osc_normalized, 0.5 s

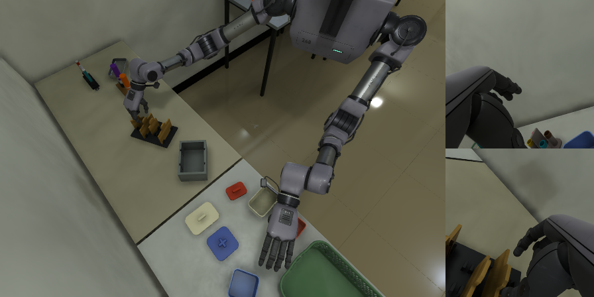R 556 -623 130, 1 0 -100, 100 -1 1, 29, tips 15 16 125, 23 76 126, 5 43 74, -11 40 66, -27 38 59. L 816 116 269, 55 11 -83, -82 -12 -56, 96, tips 15 12 123, 26 -105 124, 5 -106 125, -16 -106 122, -40 -102 103. Base. Camera 934 42 996, -41 -24 -88, -49 87 -1

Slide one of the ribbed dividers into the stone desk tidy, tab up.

[-0.001, 0.003, -0.139, 0.002, 0.000, 0.014, 0.64, 0.001, 0.050, 0.000, -0.001, -0.053, 0.000, 0.000, 0.000, 0.000, 0.000, 0.000, 0.000, 0.000, 0.000, 0.000, 0.000, 0.000, 0.000, 0.000, 0.000, 0.000, -1.00, 0.000, 0.000, 0.000, 0.000, 0.000, 0.000, 0.000, 0.000, 0.000, 0.000, 0.000, 0.000, 0.000, 0.000, 0.000, 0.000, 0.000, 0.000]
